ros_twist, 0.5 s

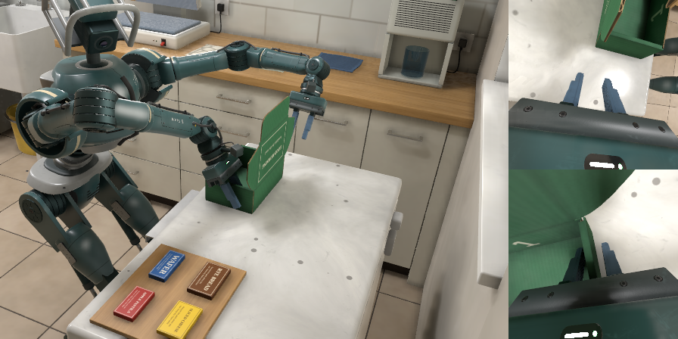R 534 -88 31, 54 -2 -84, -3 -100 1, 30. L 583 230 102, -4 -54 -84, -100 3 3, 34. Base. Camera 959 -1081 748, -32 81 -50, 92 39 5

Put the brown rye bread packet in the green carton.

right_twist: {linear: {x: -0.060, y: -0.007, z: 0.093}, angular: {x: 0.01, y: 0.02, z: -0.03}}
right_gripper: {position: 0.034}
left_twist: {linear: {x: 0.000, y: 0.000, z: 0.000}, angular: {x: 0.00, y: 0.00, z: 0.00}}
left_gripper: {position: 0.034}
cmd_vel: {linear: {x: 0.000, y: 0.000}, angular: {z: 0.000}}
